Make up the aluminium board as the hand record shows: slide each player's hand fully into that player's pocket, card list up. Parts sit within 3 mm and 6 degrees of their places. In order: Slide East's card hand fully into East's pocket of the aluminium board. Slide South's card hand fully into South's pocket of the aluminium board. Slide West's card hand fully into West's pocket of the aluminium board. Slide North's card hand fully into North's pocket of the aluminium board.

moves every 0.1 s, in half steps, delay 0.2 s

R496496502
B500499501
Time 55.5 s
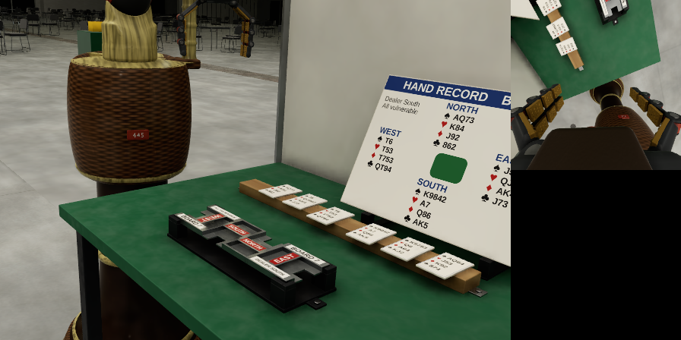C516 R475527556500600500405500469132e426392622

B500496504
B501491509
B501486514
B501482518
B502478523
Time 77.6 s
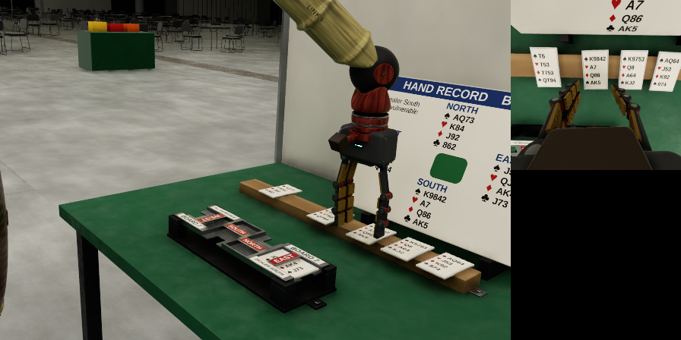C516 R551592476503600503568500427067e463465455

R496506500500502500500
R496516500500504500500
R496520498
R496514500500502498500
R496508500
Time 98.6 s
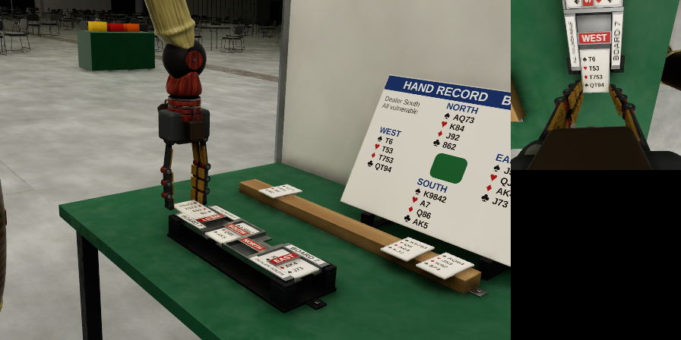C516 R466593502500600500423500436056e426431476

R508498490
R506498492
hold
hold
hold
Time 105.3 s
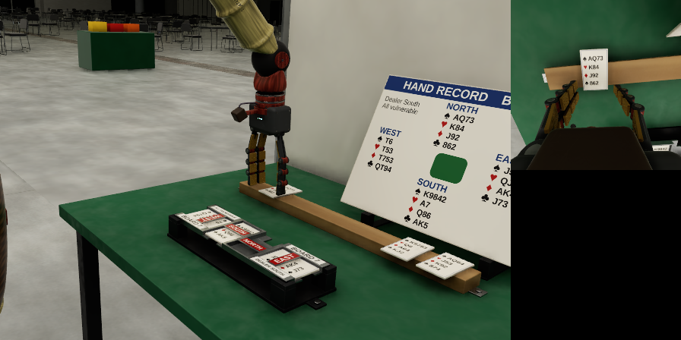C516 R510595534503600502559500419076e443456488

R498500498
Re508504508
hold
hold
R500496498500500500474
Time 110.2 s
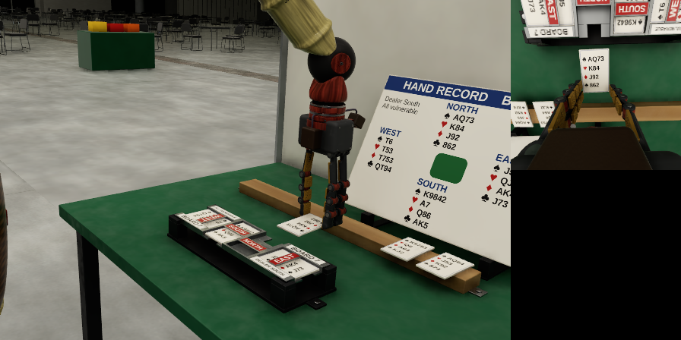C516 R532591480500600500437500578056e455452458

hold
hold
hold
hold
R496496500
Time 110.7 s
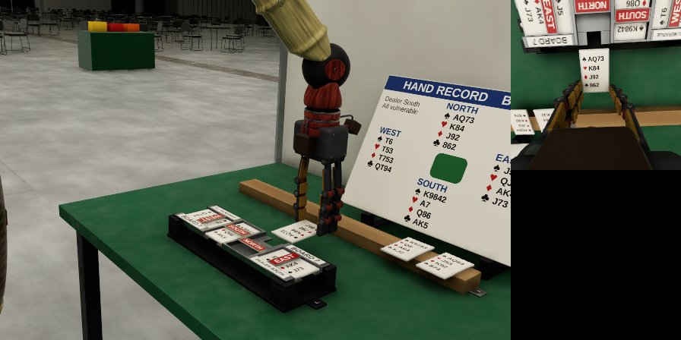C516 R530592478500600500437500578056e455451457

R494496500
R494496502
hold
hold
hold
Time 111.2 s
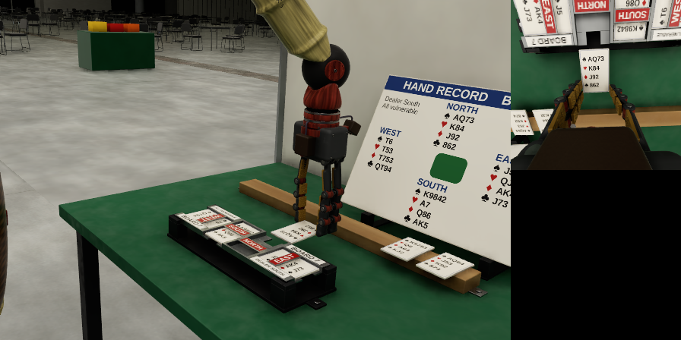C516 R529593478500600500437500578056e455451458

R496494498
R494494496
R492494494
R490496494
R490496494
R490496492
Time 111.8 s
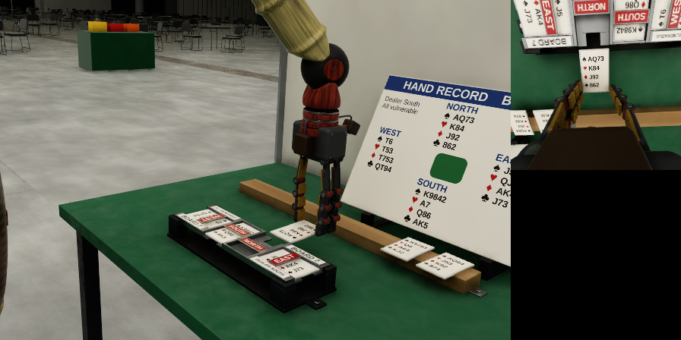C516 R529592478500600500437500578056e454450457

R490496492
R488496493
R488496495
R490496494
R490498492
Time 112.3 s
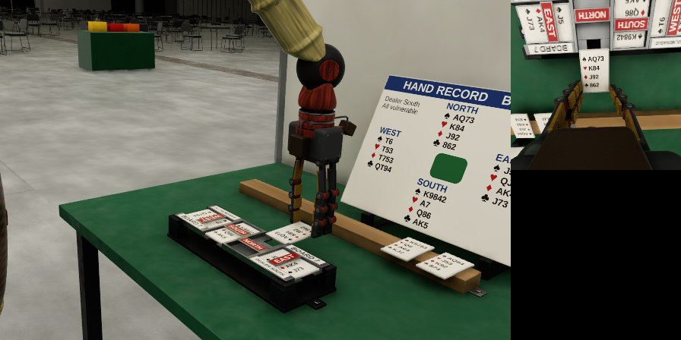C516 R526592476500600500437500578056e453449456

R488498493
R488498493
R488496493
R488496493
R490496492
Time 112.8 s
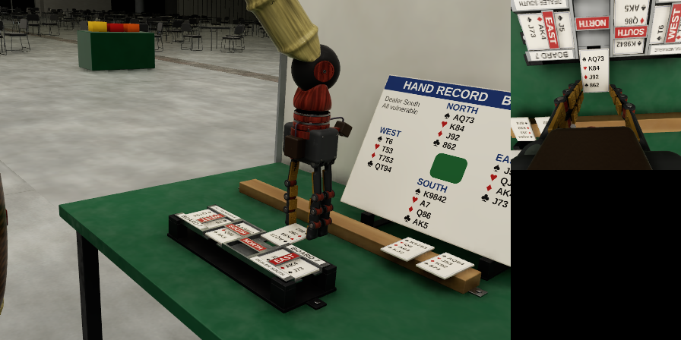C516 R524593474500600500437500578056e453447455

R488498493
R488498493
R488498495
R490498494
R490498492
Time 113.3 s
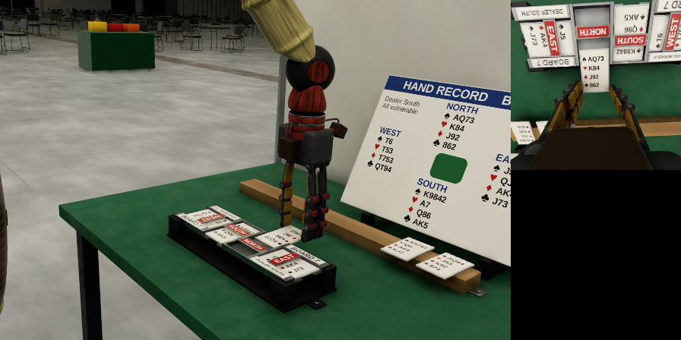C516 R522593472500600500437500578056e452446455

R490496492500500500500
R488496493
R488496493
R488496493
R488496493
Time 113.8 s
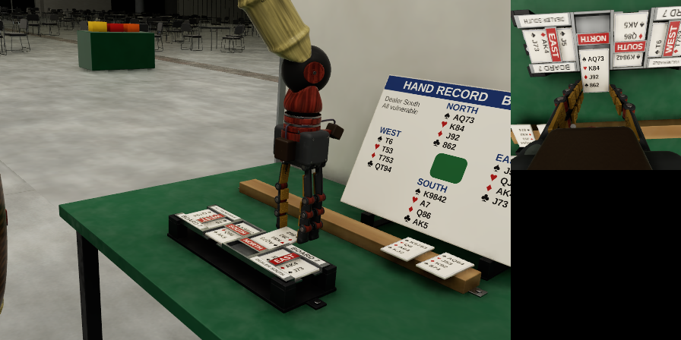C516 R520593470500600500437500578056e451445454

R490496492
R490496492
R492496494
R494496498
hold
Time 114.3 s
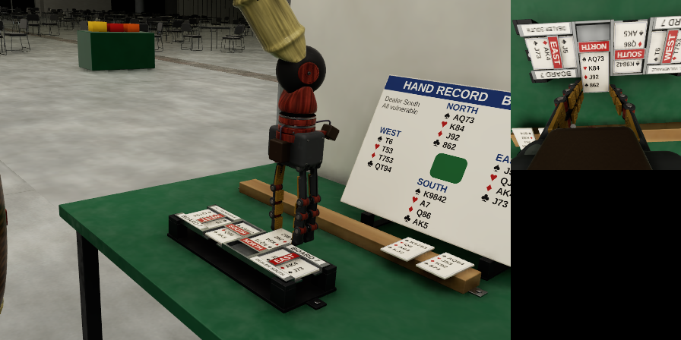C516 R518593468500600500437500578056e451444453

hold
R496496500500500500514
hold
hold
R498496500
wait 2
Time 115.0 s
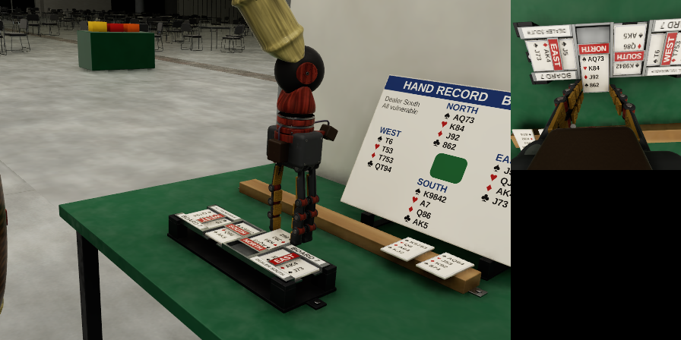C516 R517593468500600500437500578057e451444453

hold
hold
hold
hold
R511502512
R523506523
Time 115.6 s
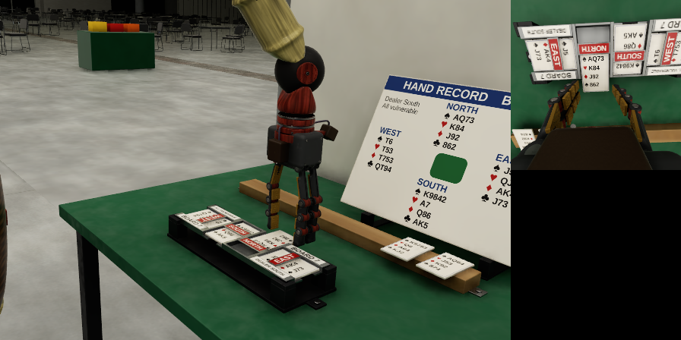C516 R517593468500600500437500578070e451444453

R529508529
R525508527
R511504532
R494498534
R472494535
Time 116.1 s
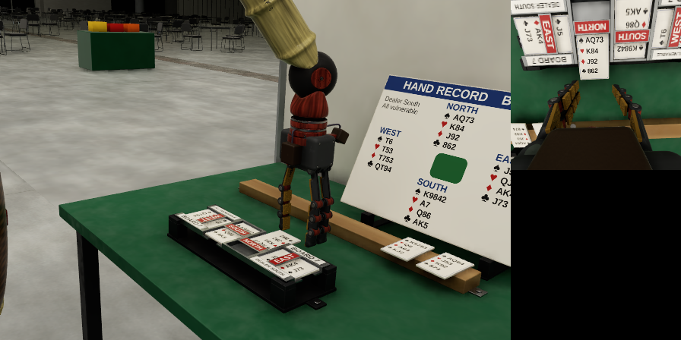C516 R524596475499600500437500578070e454450456

R461494528
R461496514
R466496498
R469498485
R473496479
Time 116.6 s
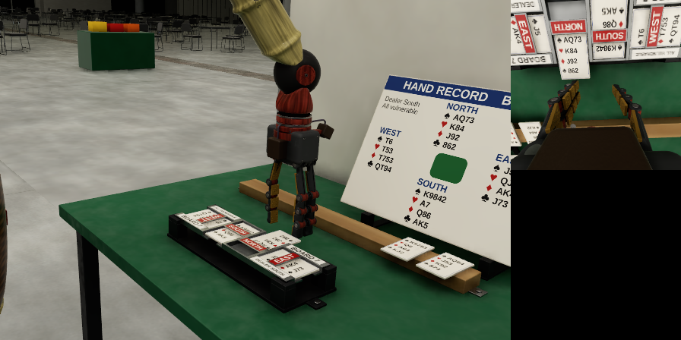C516 R516596480500600500437500578070e450446460

R473496479
R473496481
R477496485
R484496491
R492496496
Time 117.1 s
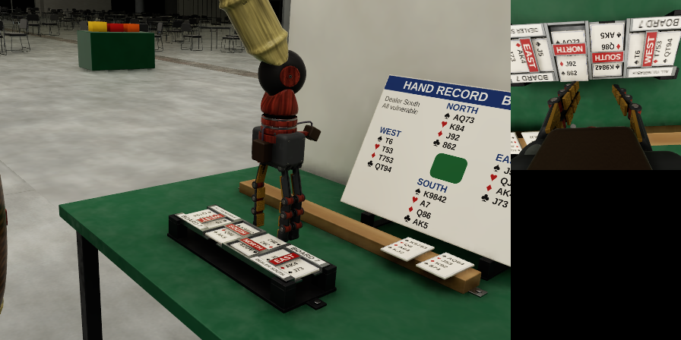C516 R510596476500600500437500578070e448443458

hold
R496498498
hold
R496494500
R502482504
R508464508
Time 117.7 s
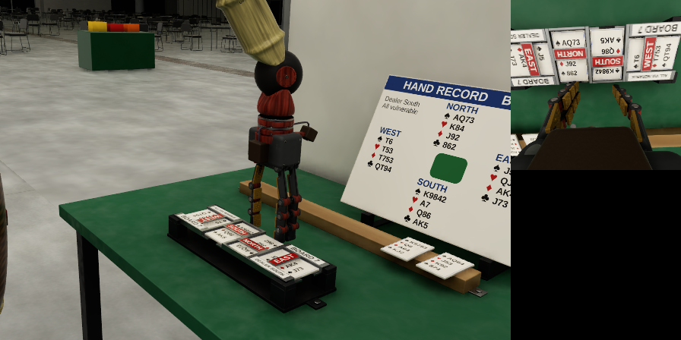C516 R509596475500600500437500578070e448442457

R506432506
R492408496
R467400473
R442410451
R427426433
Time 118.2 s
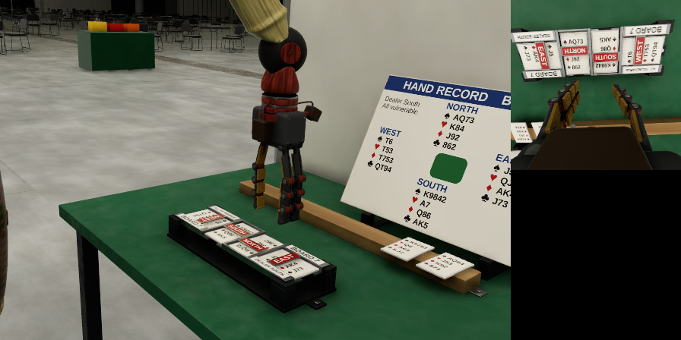C516 R509581475500600500437500578070e440430454

R423438425
R423450429
R429456437
R444466450
R458474466
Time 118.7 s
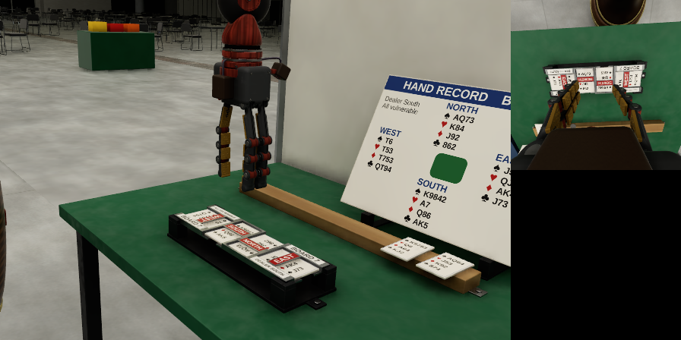C516 R490564458501600501437500578070e424412444

R477486481
hold
hold
hold
hold
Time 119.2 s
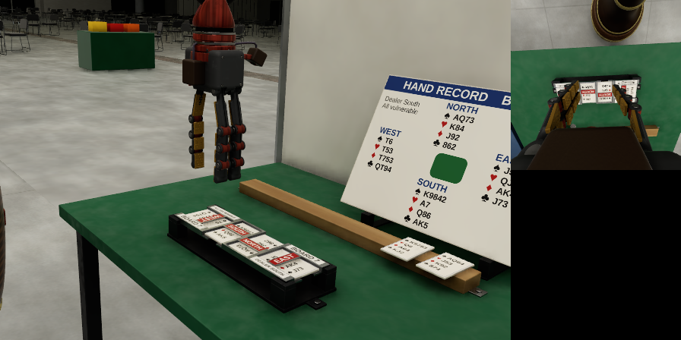C516 R484560452500600500437500578070e419409441

hold
hold
hold
hold
hold
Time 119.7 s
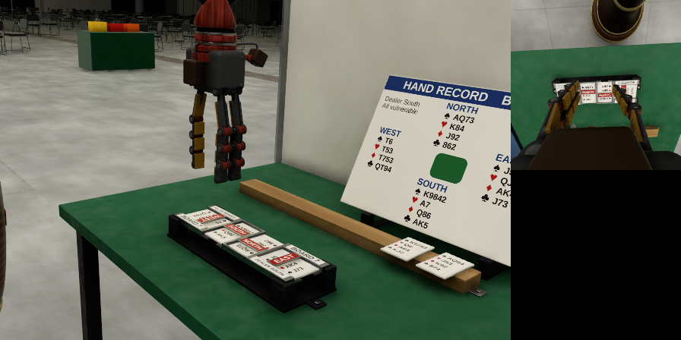C516 R483560452500600500437500578070e419409441

hold
hold
hold
hold
hold
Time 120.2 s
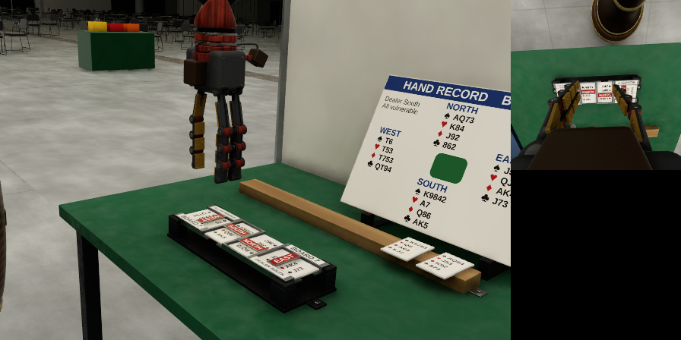C516 R484560452500600500437500578070e419409441

hold
hold
hold
hold
hold
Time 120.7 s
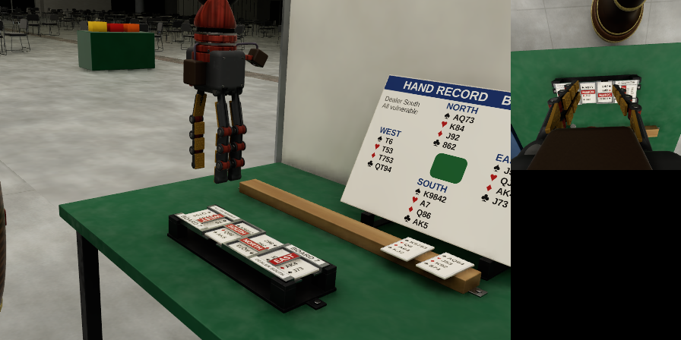C516 R484560452500600500437500578070e419409441

done
